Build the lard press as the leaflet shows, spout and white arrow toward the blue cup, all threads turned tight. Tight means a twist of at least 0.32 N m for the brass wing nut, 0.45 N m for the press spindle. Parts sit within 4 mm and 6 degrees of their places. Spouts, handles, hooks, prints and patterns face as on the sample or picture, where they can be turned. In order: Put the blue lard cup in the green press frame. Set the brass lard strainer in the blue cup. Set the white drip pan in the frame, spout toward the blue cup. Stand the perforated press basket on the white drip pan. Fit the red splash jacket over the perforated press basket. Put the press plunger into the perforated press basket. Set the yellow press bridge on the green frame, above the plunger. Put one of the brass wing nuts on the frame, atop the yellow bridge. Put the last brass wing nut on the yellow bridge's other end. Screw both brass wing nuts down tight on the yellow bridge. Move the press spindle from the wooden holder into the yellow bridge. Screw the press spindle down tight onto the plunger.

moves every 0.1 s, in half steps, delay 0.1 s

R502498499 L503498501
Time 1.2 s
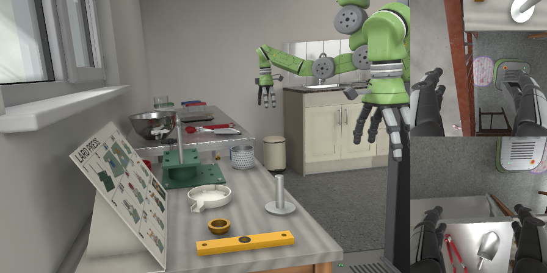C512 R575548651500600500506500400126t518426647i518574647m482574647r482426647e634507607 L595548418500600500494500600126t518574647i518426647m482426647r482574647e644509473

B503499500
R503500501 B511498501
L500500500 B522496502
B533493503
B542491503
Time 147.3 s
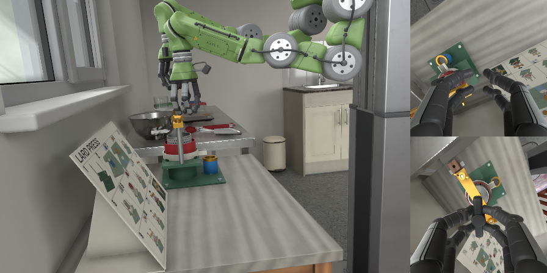C512 R471512537500600500591500458009t519487645i518512646m482513646r482488646e542473558 L483530499501600500459500409015t519515647i518484646m482484646r482516646e556490487

hold
hold
hold
R503498503
R503500503
R503506503
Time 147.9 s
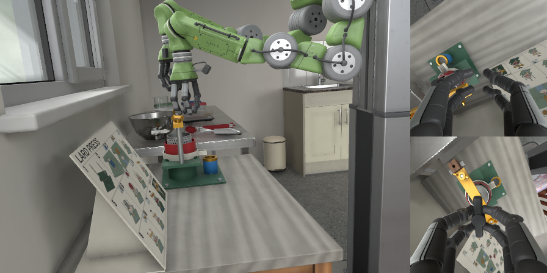C512 R471513537500600500591500458009t519487645i518512646m482513646r482488646e542474558 L483530499501600500459500409015t519515647i518484646m482484646r482516646e556490487

R503512503
R503514501
R503510501
R504508500
R504508500
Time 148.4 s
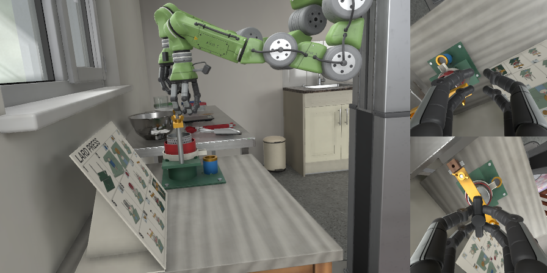C512 R471516538500600500591500458009t519487645i518512646m482513646r482488646e542476559 L483530499501600500459500409015t519515647i518484646m482484646r482516646e556490487

hold
hold
hold
R503502501500526500500
R503502501500556500500
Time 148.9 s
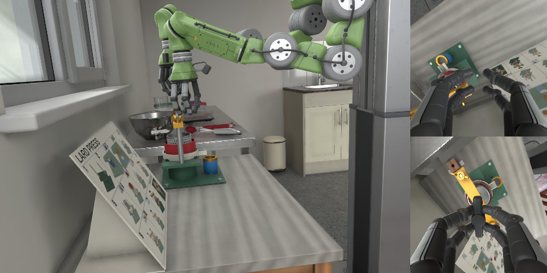C512 R471517537500600500590500457009t519487645i518512646m482513646r482488646e542477559 L483530499501600500459500409015t519515647i518484646m482484646r482516646e556490487

R503502503500586500500e493512499
R503502503500606500500e496504500
R504502500500616500500e496500500
R504502500500618500500e496502500
R504502500500618500500t499529482i500457468m500456468r500545467e496502500
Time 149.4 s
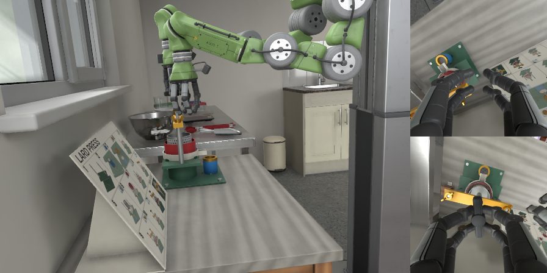C512 R471517538500600500515500401009t519487645i518512646m482513646r482488646e541479558 L483530499501600500459500409015t519515647i518484646m482484646r482516646e556490487

R504502500500618500500e496502502
R504502500500618500500e496502502
R504502500500614500500t500523488i500466478m500464479r500536478e496502502
R504502500500598500500t500508497i500487495m500486495r500514495e496502502
R504502500500574500500t500499500i500500501m500500501r500500501e496500502
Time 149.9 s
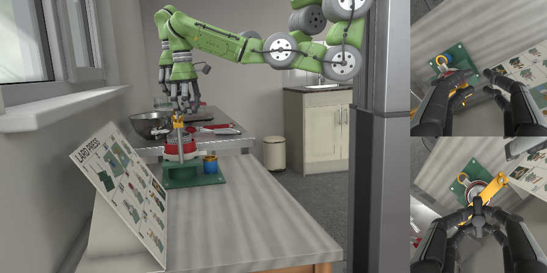C512 R471517538500600500429500429009t518487645i518512646m482513646r482488646e541479558 L483530499501600500459500409015t519515647i518484646m482484646r482516646e556490487

R504502500500540500500t500499500i500501500m500501500r500499500
R504502500500514500500t500499499i500502499m500501499r500498499
Rt500499499i500502499m500501499r500498499
Rt500495500i500507500m500505499r500493500
R503486501t500487501i500513501m500513499r500487500
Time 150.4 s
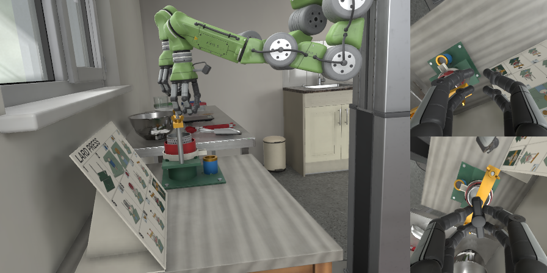C512 R471518538500600500414500449016t518483645i518515646m482517647r482485646e542479558 L483530499501600500459500409015t519515647i518484646m482484646r482516646e556490487

R503472501t500482501i500517501m500518500r500483500
R503460501499492503500t500481501i500519500m500519500r500481500
R506458504499484503500t500482500i500519500m500518500r500481500
R508460508500472511500t500485500i500517500m500515500r500483500
R510468513501460517500t500492500i500512500
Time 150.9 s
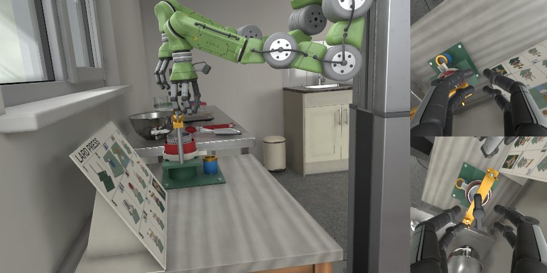C512 R471510538498600500418498443065t518458646i518539647m482540646r482461647e542474559 L483530499501600500459500409015t519515647i518484646m482484646r482516646e556490487

R512478517502450525500e540522513
R511480521505446533500
R513486520510444537500
R513490520512444538500m500501500r500499500
R513498520516446537500
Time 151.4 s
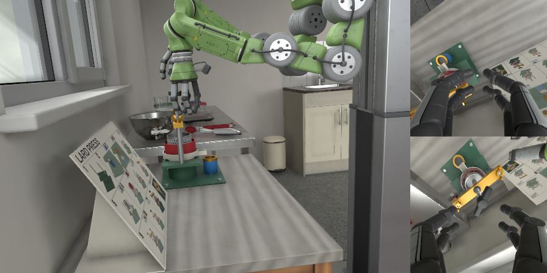C512 R473504542471596498456485412079t518452646i518548647m482547646r482453647e554481562 L483530499501600500459500409015t519515647i518484646m482484646r482516646e556490487

R511500521518448536500
R511506519521454533500
R510510518520460526500
R509516516519468518500
R507522512516476511500
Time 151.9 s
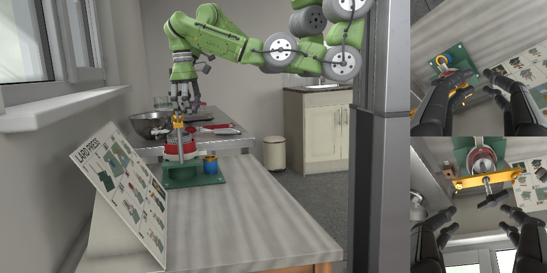C512 R474505547446584495501494400079t518452647i518548647m482548646r482452647e568496567 L483530499501600500459500409015t519515647i518484646m482484646r482516646e556490487

R505528507
R503532503503496501500
R503526501
R504522498
R502512499
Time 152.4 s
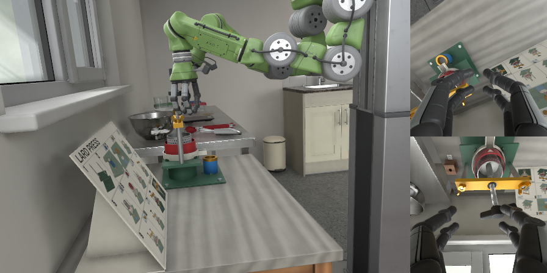C512 R475512549444583495510500400079t518452647i518548647m482548646r482452647e572502569 L483530499501600500459500409015t519515647i518484646m482484646r482516646e556490487

R503508501
hold
Re481520495
Re482520495 Le498498501
hold
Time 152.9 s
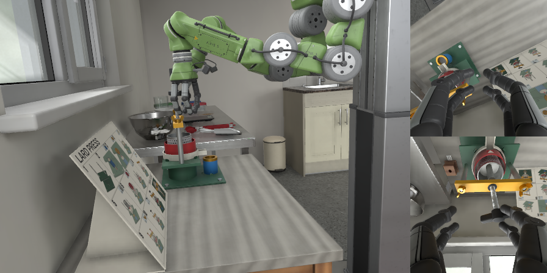C512 R475514549444583495509500400079t518452647i518548647m482548646r482452647e572504569 L483530499501600500459500409015t519515647i518484646m482484646r482516646e556490487

hold
R502496490500500500500
R501498482
R493500473
R482500469
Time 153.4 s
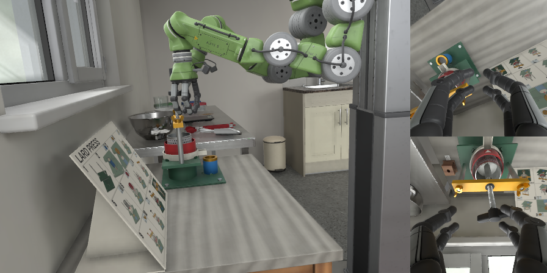C512 R474514546444583495509500400079t518452647i518548647m482548646r482452647e571506568 L483530499501600500459500409015t519515647i518484646m482484646r482516646e556489487

R473500472
R466500482
R462502497i500504500
R460502508
R463500520
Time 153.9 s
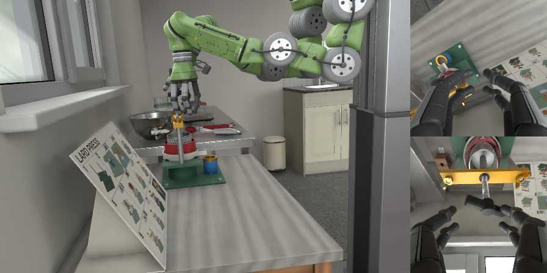C512 R466515542445583495510500400080t518452647i518549646m482548646r482452647e564504564 L483530499501600500459500409015t519515647i518484646m482484646r482516646e556489487

R467498529
R473500538
R480500544i500496501
R491500545i500495501
R504500544i500493501
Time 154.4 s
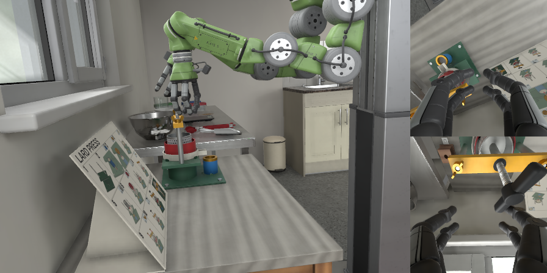C512 R458515550444583495510500400085t518452647i518553646m482548646r482452647e558502567 L483530499501600500459500409015t519515647i518484646m482484646r482516646e556489487

R517500539i500492500
R528500529i500492500
R536502517i500493500
R541502509i500494500
R545502498
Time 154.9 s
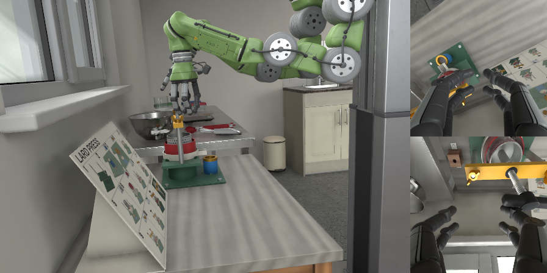C512 R463515557444583495509500400079t518452647i518547646m482548646r482452647e562504571 L483530499501600500459500409015t519515647i518484646m482484646r482516646e556489487

R545502487
R543504477
R537504469i500502500
R529502461i500504501
R522500456i500505501
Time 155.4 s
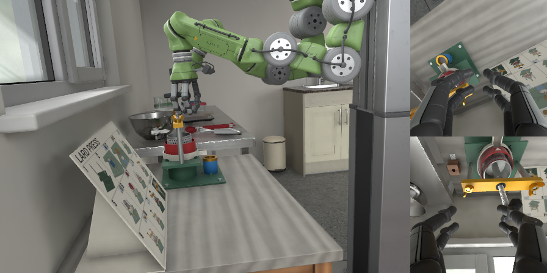C512 R473516553444583495509500400073t518452647i518542646m482548646r482452647e570508570 L483530499501600500459500409015t519515647i518484646m482484646r482516646e556489487

R507500456i500506500
R493500459i500507500e491488484
R481500467
R473500472i500508500
R465500485i500509499
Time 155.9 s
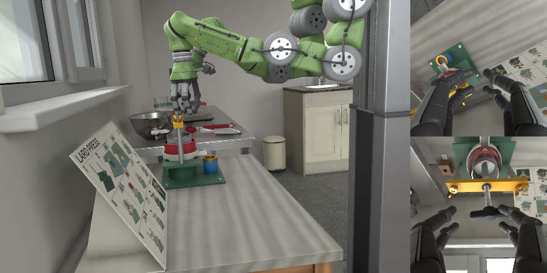C512 R472516543445583495510500400077t518452647i518545647m482548646r482452647e570506566 L483530499501600500459500409015t519515647i518484646m482484646r482516646e556489487

R461500495
R460500508
R463500520
R468500531i500499500
R475500537i500497500
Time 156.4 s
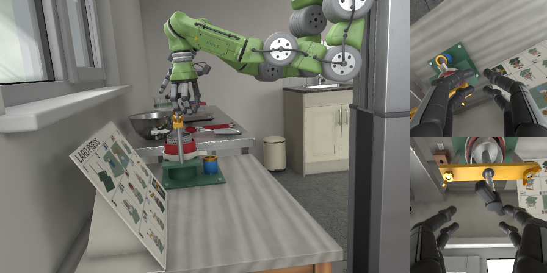C512 R462517544445583495510500400086t518452647i518554646m482548646r482452647e562503565 L483530499501600500459500409015t519515647i518484646m482484646r482516646e556489487

R482500540i500495501
R490500542i500493501
R497500534i500491501
R504500524i500490501
R506498513i500491501
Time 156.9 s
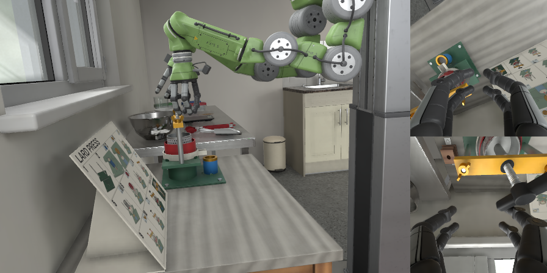C512 R458517553444583495510500400084t518452647i518552646m482548646r482452647e559503569 L483530499501600500459500409015t519515647i518484646m482484646r482516646e556489487

Ri500492500
Ri500493500
hold
hold
R506500508
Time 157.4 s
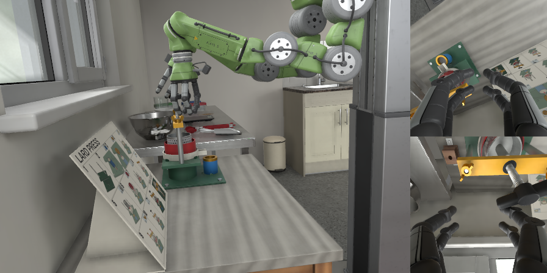C512 R458517554444583495509500400078t518452647i518547647m482548646r482452647e559503569 L483530499501600500459500409015t519515647i518484646m482484646r482516646e556489487

R512500517
R521500519i500497500
R529500518
R538502512i500498500
R545502503
